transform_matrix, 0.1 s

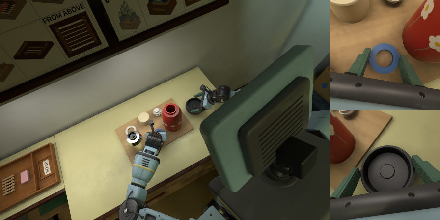R 578 -160 855, 56 42 -72, 59 -81 -1, 104. L 586 123 829, 43 -34 -84, -62 -79 0, 57. Base. Camera 177 263 1853, 43 -23 -87, -62 -78 -10
right matrix: 0.583 0.593 0.556 0.578 0.421 -0.805 0.417 -0.160 0.695 -0.009 -0.719 0.855; gripper: 0.104
left matrix: 0.659 -0.615 0.433 0.586 -0.515 -0.788 -0.337 0.123 0.549 -0.001 -0.836 0.829; gripper: 0.057
base: 0.000 0.000 0.000

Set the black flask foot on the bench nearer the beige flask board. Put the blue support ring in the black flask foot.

right matrix: 0.582 0.592 0.557 0.578 0.421 -0.806 0.417 -0.160 0.696 -0.008 -0.718 0.854; gripper: 0.094
left matrix: 0.658 -0.615 0.434 0.585 -0.514 -0.789 -0.337 0.123 0.549 -0.001 -0.836 0.829; gripper: 0.047
